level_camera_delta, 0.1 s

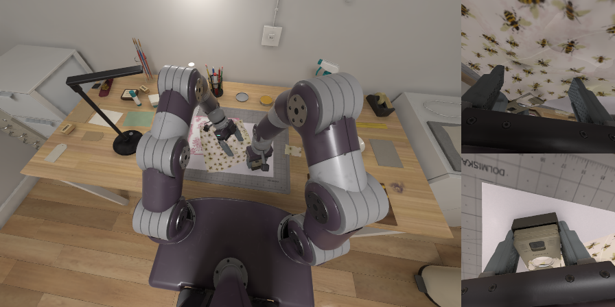R 113 660 330, 1 100 -1, -96 0 -28, 56. L 22 661 418, 47 81 -36, 47 11 88, 94. Base. Camera 689, 0 87 50, 100 0 0

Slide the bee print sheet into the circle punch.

R499501502502500500490 L500501499499500500500 B500500500
